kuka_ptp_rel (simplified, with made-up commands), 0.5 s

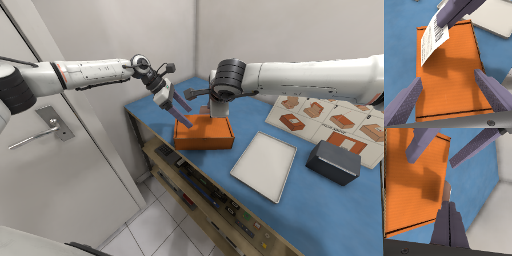R joints 107 6 -105 85 -115 59 -16, 617 82 1034, 68 22 -70, 67 21 71, 0. L joints 99 45 -106 75 -51 57 -54, 602 168 974, 19 -59 -79, -95 -31 0, 100. Torso joints 356. Base. Camera 150 23 1332, 72 21 -67, 28 -96 0

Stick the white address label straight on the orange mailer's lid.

R: PTP_REL {A1 -3.62, A2 1.05, A3 -2.88, A4 4.59, A5 -6.90, A6 -0.78, A7 6.60}
L: PTP_REL {A1 -4.80, A2 -0.96, A3 0.23, A4 -1.76, A5 -0.42, A6 -2.95, A7 -2.78}
